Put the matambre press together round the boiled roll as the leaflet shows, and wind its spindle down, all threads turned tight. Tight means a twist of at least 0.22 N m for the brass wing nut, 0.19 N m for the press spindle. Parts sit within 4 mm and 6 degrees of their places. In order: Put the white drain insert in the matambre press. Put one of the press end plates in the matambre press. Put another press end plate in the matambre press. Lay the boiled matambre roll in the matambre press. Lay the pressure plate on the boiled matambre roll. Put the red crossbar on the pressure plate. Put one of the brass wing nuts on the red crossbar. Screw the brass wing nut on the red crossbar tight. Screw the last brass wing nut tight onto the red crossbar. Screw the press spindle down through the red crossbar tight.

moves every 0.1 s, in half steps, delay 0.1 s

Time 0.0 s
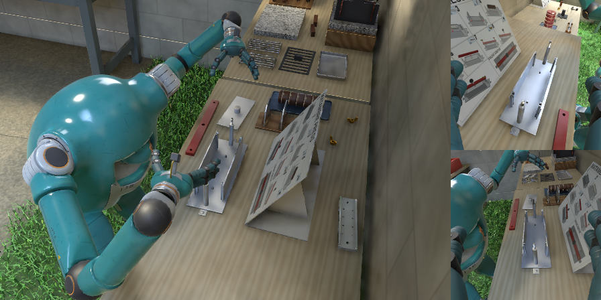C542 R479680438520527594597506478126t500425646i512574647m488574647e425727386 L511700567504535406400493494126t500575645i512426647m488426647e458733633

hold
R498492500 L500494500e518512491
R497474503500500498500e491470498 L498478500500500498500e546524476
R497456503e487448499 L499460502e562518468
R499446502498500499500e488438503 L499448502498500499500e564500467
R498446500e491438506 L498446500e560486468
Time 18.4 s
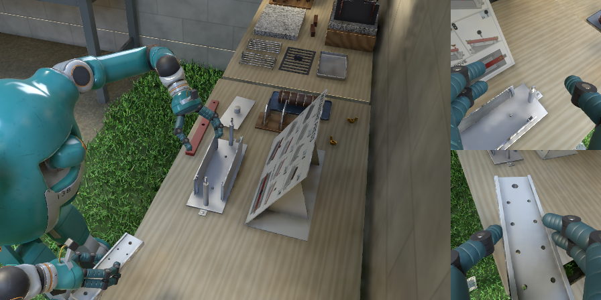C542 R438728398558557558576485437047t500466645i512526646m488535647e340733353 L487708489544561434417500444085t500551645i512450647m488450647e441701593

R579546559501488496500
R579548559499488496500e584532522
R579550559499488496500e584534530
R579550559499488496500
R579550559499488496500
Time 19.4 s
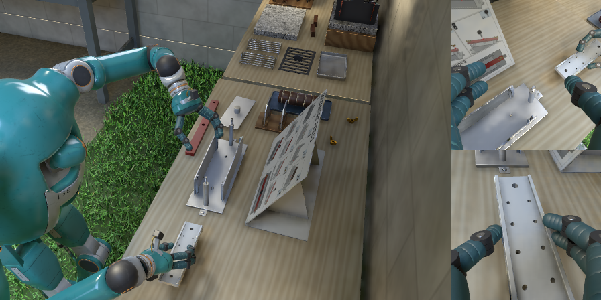C542 R475754426548555569587481455047t500466645i512526646m488535647e377745368 L487708489544561435417500444085t500551645i512450647m488450647e441701593

R505542503500500500500
R500530500
R500516500
R500506500
hold
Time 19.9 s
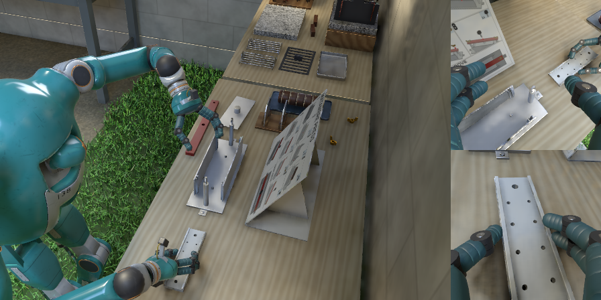C542 R476763427548555569587481455047t500466645i512526646m488535647e377748371 L487708489544561434417500444085t500551645i512450647m488450647e441701593

hold
Rt500504499m500494499
Rt500500501m500499500
Rt500499500i500502500m500501500
Rt500498500i500503500m500503500
Rt500496499i500505500m500504500
Rt500492500i500513501m500508500
Ri500514501
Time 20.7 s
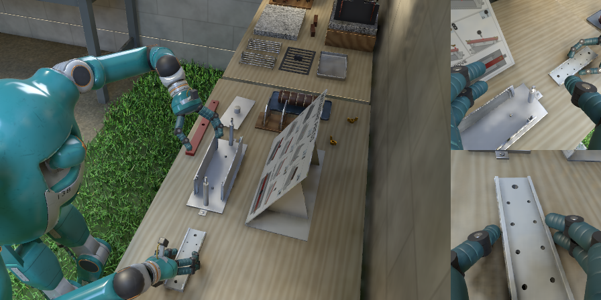C542 R476763427548555569587481455058t500461645i512532646m488541647e377748371 L487708489544561434417500444085t500551645i512450647m488450647e441701593

Rt500494500m500503500
R500502500t500495500
Rm500499500
Rt500496500
Rt500496500i500501500
hold
Rt500496500
hold
R498490500 L504510491506504500500
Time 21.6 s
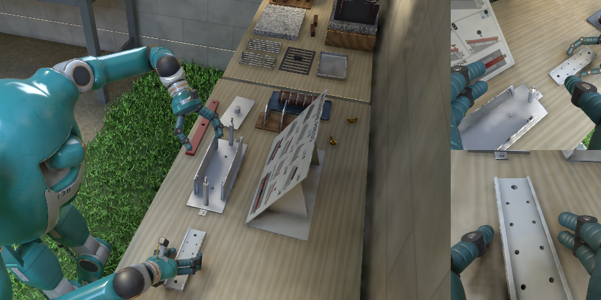C542 R477762427548554569587481455070t500456645i512542647m488543647e377748371 L487708489544561434417500444085t500551645i512450647m488450647e441701593

R498470500 L508528475517510504500
R502452493496500501500t500495500i500506500m500505500 L514548459530518505500
R502450485491502506500t500497500 L521566445541526506500
R503462472479502514500t500496500i500507500m500506500 L524576438548528509500
R505482455467504523500 L523580434549530508500
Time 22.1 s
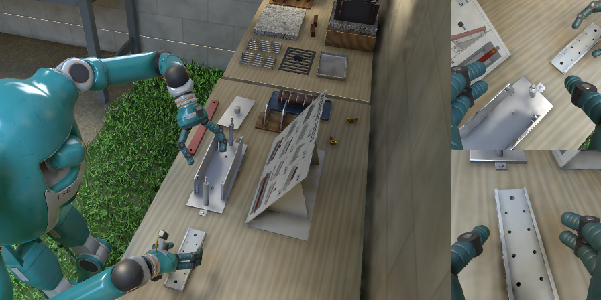C542 R477753425547560565587481455079t500450645i512547647m488547647e382741366 L490720480531578446409508460085t500551645i512450647m488450647e456702575

R508496442458508529500 L522580433549530508500
R510502440454508530500 L523580434549528508500
R510502440454508530500 L523578436549528506500
R509502438454508530500 L521576437547528507500
R511502437454508530500 L519566444541524506500
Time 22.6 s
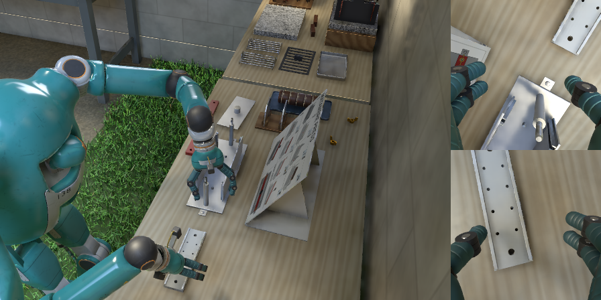C542 R478752410532588536588486455084t500449645i512550647m488550647e395727362 L495741464514596477401512490085t500551645i512450647m488450647e466701547

R510504442456508530500 L514550457530518505500
R509502452463508526500 L508532475519512501500
R505500464471506518500 L504512491
R504500476480502511500
L500500500
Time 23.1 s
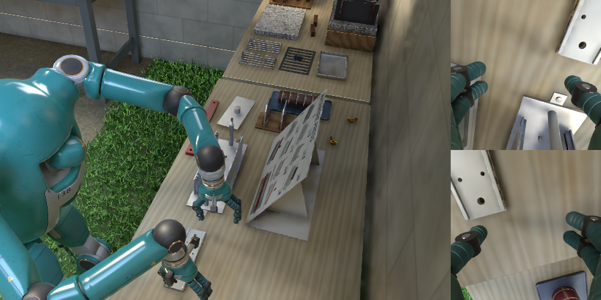C542 R480752395510599500587491452084t500449645i512550647m488550647e408714365 L498753455509600500401509508085t500551645i512450647m488450647e468700525

hold
hold
hold
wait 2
R500502502
hold
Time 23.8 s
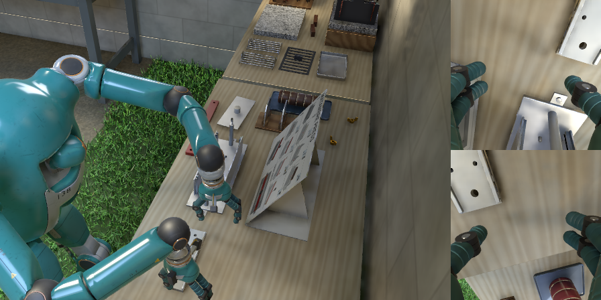C542 R480753393508600496588491453084t500449645i512550647m488550647e409713366 L498753455509600499401509508085t500551645i512450647m488450647e468700525

hold
hold
R502518501500496500500 L492514502500496500500
R503538505498492500500 L484530504500492502500
R501546506498492500500 L487538505500494502500
R500538502500496500500 L492532502500496500500
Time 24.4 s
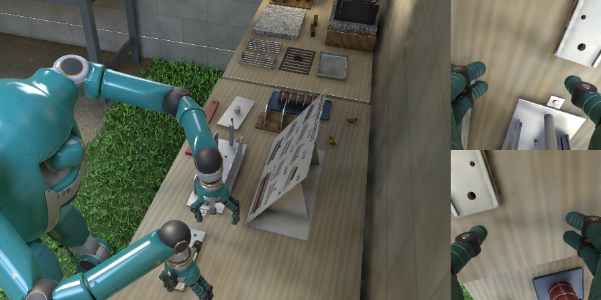C542 R480757394508600496589491455084t500448645i512550647m488550647e409715367 L496756455508600500400508505085t500551645i512450647m488450647e467702526

R500524498 L496532501
L498528500
L500518500
hold
hold
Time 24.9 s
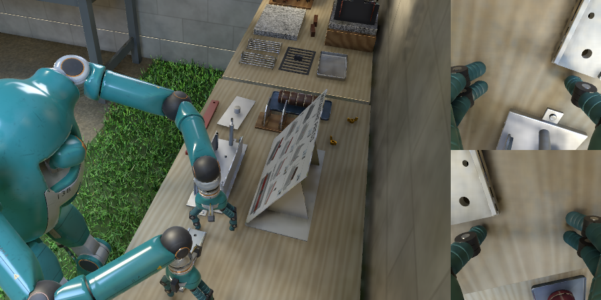C542 R481762394507600496590492457085t500448645i512550647m488550647e409717367 L495763456508600500400508503085t500551645i512450647m488450647e466705526

hold
R501502504 L499500494
R502502510 L499500488
R503502512 L498500484
R503500512 L497502486
R503500514 L498502490
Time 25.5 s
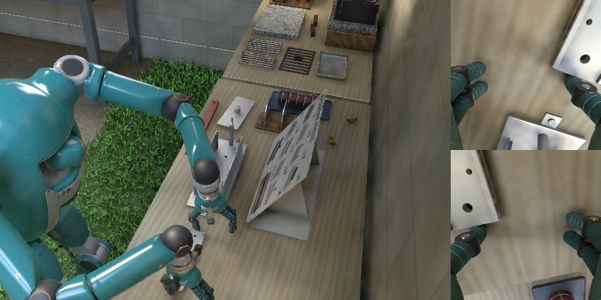C542 R481762395507600496590492457085t500448645i512550647m488550647e409717368 L495763453508600500400508503085t500551645i512450647m488450647e466705524

R504500516
R504500516
Lt500501501
hold
Lt500502501
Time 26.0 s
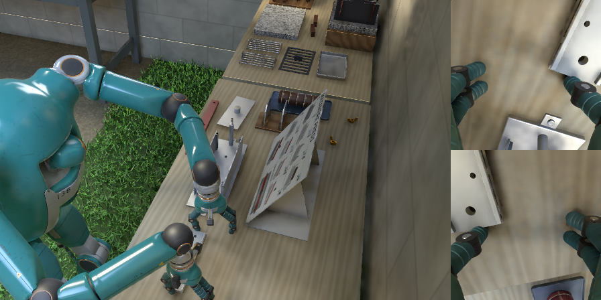C542 R481762396507600495591492458083t500450645i512550647m488550647e410717369 L495763453508600501400508504084t500550646i512450647m488450647e466705524

R505498511 L498500492t500502500
R505486511t500498500 L498488492
R505470511 L498472492t500503500e501494498
R501452512t500497500 L497452495
R496442517502506500500e511466493 L496442499498500499500t500504499
R489428530502510500500t500496500e513442486 L496428507498504500500
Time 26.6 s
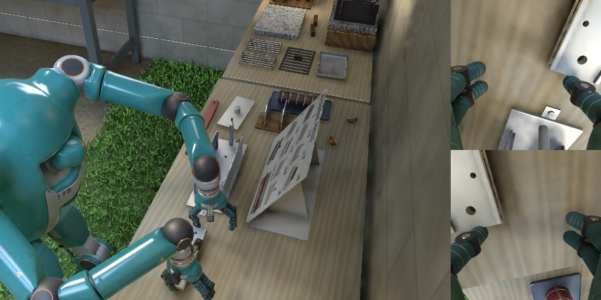C542 R481756397507600495590491458083t500449646i512550647m488550647e411715368 L495758454508600501400508504083t500550646i512450647m488450647e467703524

R479418540502512500500e514426482 L492418517498506500500t500504499
R475412548504514499500e515416484 L491410521496508501500
R473414548504516501500e514412490 L491412523497510503500t500505500e509442529
R477416547502516501500e514412499 L493414520498508500500e507430527
R480424542502514501500e511422503 L490424517498506500500t500505499e504432524
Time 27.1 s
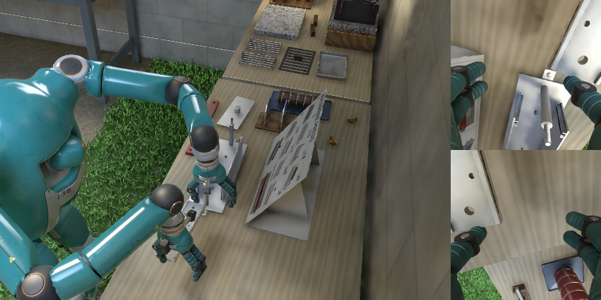C542 R475733406507600494586491449085t500448646i512550647m488550647e414691364 L494735461509600499401509514084t500551646i512450647m488450647e470688533

R482440535504512499500e507436504 L491442513499506502500e500450516
R488454528504510499500e505448505 L493454506499504502500
R494476518e505470505 L494476500
R501492512
R502496510502504500500
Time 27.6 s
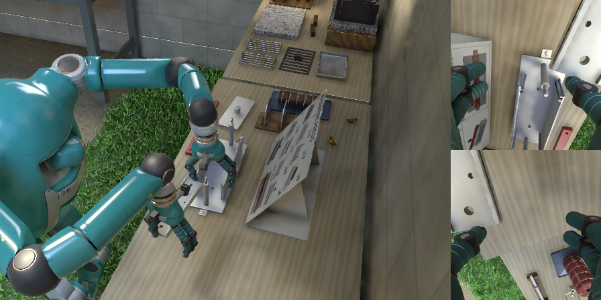C542 R471722411507600494583491445085t500448646i512550647m488550647e415680364 L493724465509600500402509520085t500552645i512450647m488450647e470681536

Rt500498499
hold
hold
R504496507 Lt500503500
Rt500498500 B501501502
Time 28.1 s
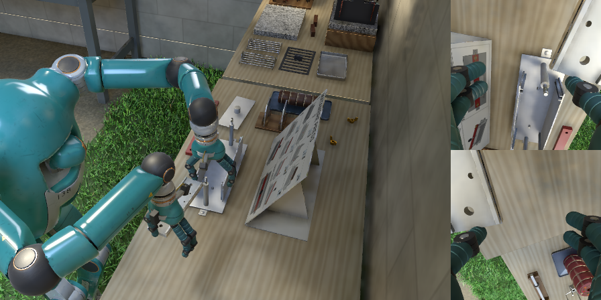C542 R471722411507600494583491444085t500448645i512550647m488550647e415680364 L493723465509600500402508520085t500552645i512450647m488450647e470681536

B502502503
B503503503
B503504504
B504504505
B504504506
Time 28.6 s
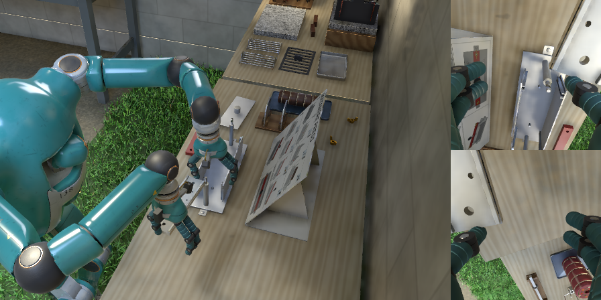C542 R474722414507600494583491446085t500448645i512550647m488550647e419680366 L495724468509600500402508518085t500552645i512450647m488450647e471681539

Rt500499500 B505505507
B505506507
B506507508
Lt500503501 B506507509
Rt500498500 B506507509
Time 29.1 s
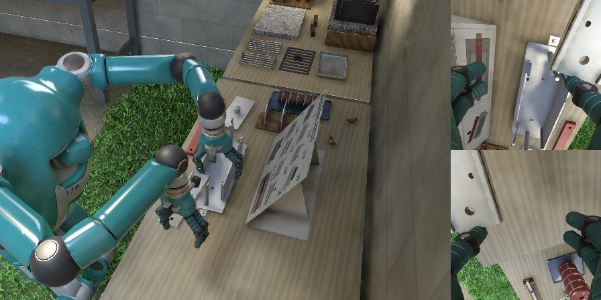C542 R478722418507600494585491448084t500449645i512550647m488550647e424680369 L499723473509600500402508516085t500552645i512450647m488450647e472681543

B506507509
B507508509
Lt500504499 B507508510
L498498492 B507508510
B507508510
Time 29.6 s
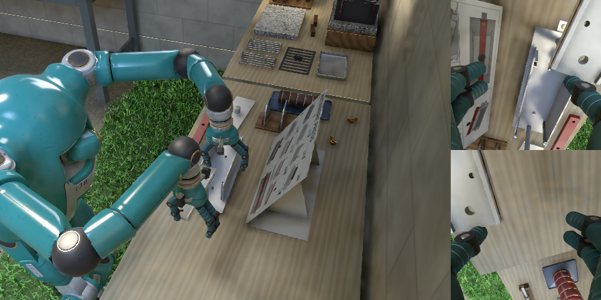C542 R485722426507600494586491451084t500449646i512550647m488550647e433680374 L503723481509600500401508512084t500551646i512450647m488450647e475681550

Lt500504499 B507508510
B507508509
Lt500504499 B507507509
B506507509
B506507508
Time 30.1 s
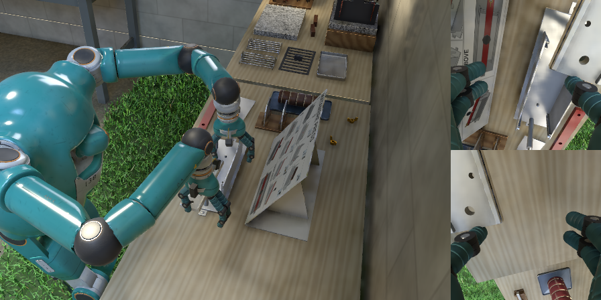C542 R492722434507600495588491454084t500449646i512550647m488550647e441680380 L508723490508600501401508509085t500552646i512450647m488450647e477681557

B505506507
Rt500497500 Lt500503499 B505506507
B505505507
B504504506
B503504505
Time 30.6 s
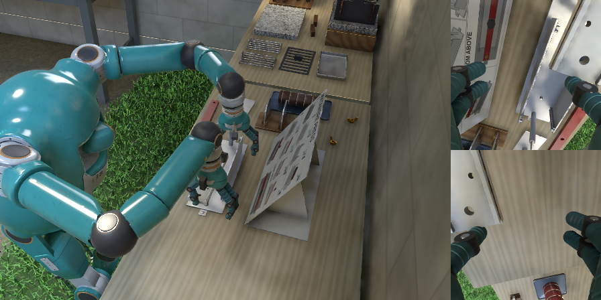C542 R497722440507600495590491456085t500448646i512550647m488550647e448680385 L511723496508600501401508506085t500552645i512450647m488450647e478681563

B503503504
Lt500504500 B502502503
B502502502
Rt500499499
Lt500503500
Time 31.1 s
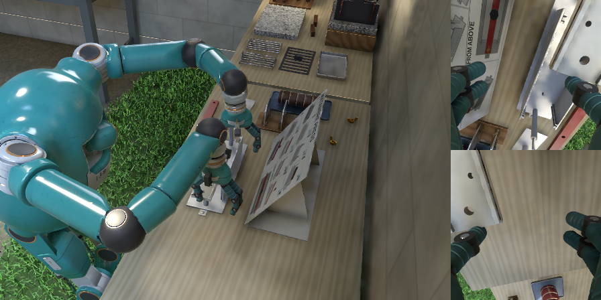C542 R499722443507600495590491458085t500448646i512550647m488550647e451680388 L513723500508600501400508505085t500552645i512450647m488450647e479681566

B500501501
B501502502
Lt500503500 B503503504
B504503505
B504504506
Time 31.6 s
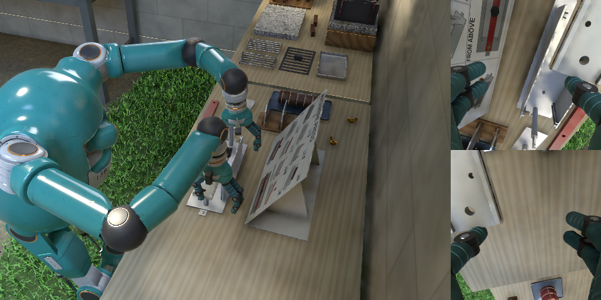C542 R500721445508600495590491458084t500449645i512550647m488550647e453680389 L514723502509600501400508504085t500552645i512450647m488450647e479681568

Rt500497500 B504505506
B505506507
R500496510 B506507508
B507507509
B507508509
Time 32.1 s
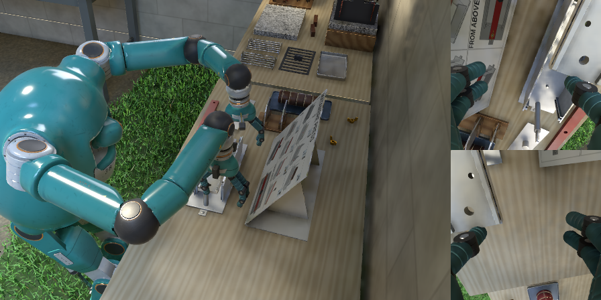C542 R505721451508600495592491461085t500448645i512550647m488550647e460680394 L517723508508600501400508501084t500551645i512450647m488450647e481681574

Lt500504500 B507508510
Rt500498501 B506508510
B506507510
B507507509
B507507509
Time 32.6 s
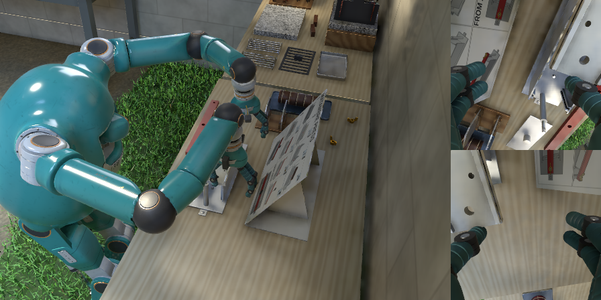C542 R510721459508600495593491464085t500448646i512550647m488550647e467680401 L520723517508600502400508497085t500552646i512450647m488450647e482681581

Lt500503500 B506507509
Rt500498499 B506507508
B505506507
B505505506
Rt500498499 B504505506
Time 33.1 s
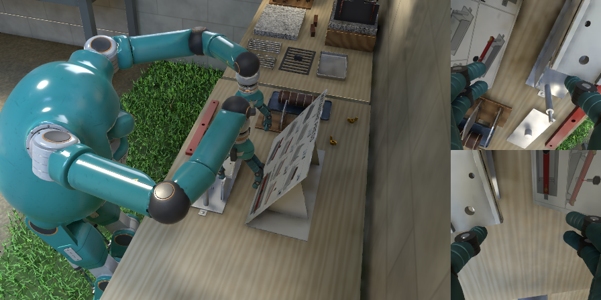C542 R515721466508600496594491467084t500448646i512550647m488550647e473680406 L523723524508600502401508495085t500552646i512450647m488450647e482681586

B503504505
B503503504
Lt500503499
B501501501
Rt500498500
